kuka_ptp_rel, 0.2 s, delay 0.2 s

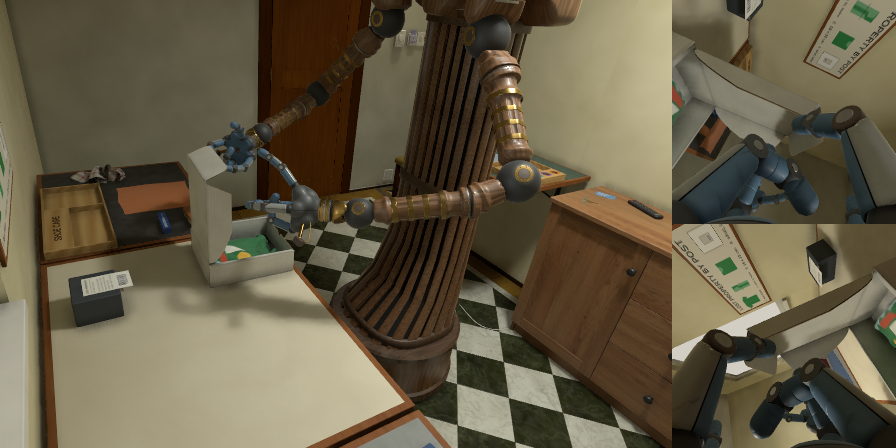R joints 77 44 -111 98 -11 6 -60, 756 -140 1033, 77 63 -8, -61 70 -37, 37, tips 0 -27 176, -26 0 114, 0 30 179, -140 0 161. L joints 77 48 -111 95 -1 11 -66, 765 186 1033, 77 -64 -8, 62 70 36, 36, tips 0 26 176, -26 0 113, 0 -30 179, -139 0 161. Torso joints 503. Base. Camera 1173 1208 1568, -49 -74 -47, -86 51 9

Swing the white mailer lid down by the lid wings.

R: PTP_REL {A1 -0.16, A2 -1.73, A3 1.25, A4 -0.37, A5 2.37, A6 -0.91, A7 2.59}
R: GRIP(37.1)
L: PTP_REL {A1 0.39, A2 -2.38, A3 1.21, A4 0.24, A5 2.11, A6 -1.87, A7 2.19}
L: GRIP(36.3)
